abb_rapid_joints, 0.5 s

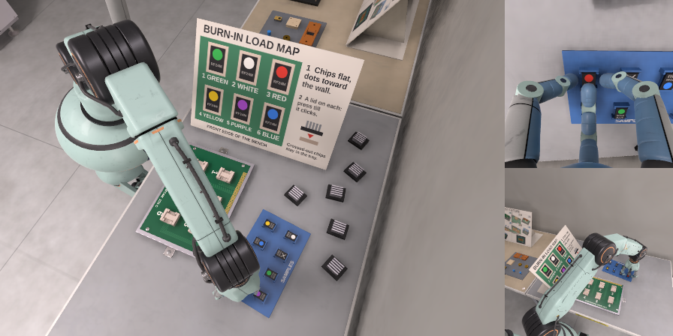R joints 37 43 77 7 54 -90, 462 -355 20, 0 1 -100, 66 75 1, 23, tips 0 -25 147, 21 12 146, 8 -4 131. Torso joints 253. Camera 548 -448 790, -18 44 -88, 95 31 -4
MoveAbsJ [36.7,42.5,77.3,7.4,53.6,-89.6], vmax, fine, tool0;
g_MoveTo 22.7;
Set_thumb [0.0,-24.6,146.7];
Set_index [21.4,12.1,146.3];
Set_middle [7.5,-4.5,130.7];
Set_torso [253.2];

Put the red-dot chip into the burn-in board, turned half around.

g_MoveTo 16.9;
Set_thumb [0.0,-18.3,146.8];
Set_index [18.4,11.1,147.3];
Set_middle [7.7,-4.6,130.4];
